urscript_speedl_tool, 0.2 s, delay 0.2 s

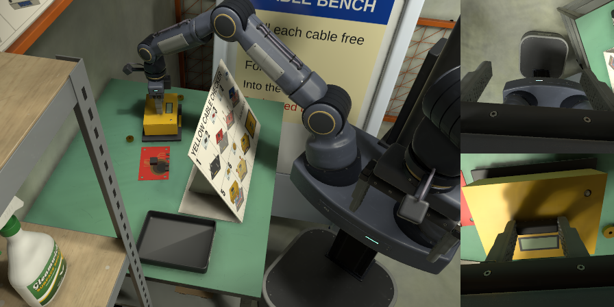R -207 895 1027, 1 100 1, -7 -1 100, 49. L 252 477 299, 0 100 0, -75 0 66, 110. Base. Camera 987, 3 74 67, 100 -4 0

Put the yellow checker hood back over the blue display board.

speedl(in_tool([-0.001, 0.001, 0.016, 0.00, -0.01, 0.04]), a=5) # right
rq_move(106) # right
speedl(in_tool([0.000, 0.000, 0.000, 0.00, 0.00, 0.00]), a=5) # left
rq_move(0) # left
set_base([0.000, 0.000, 0.00])
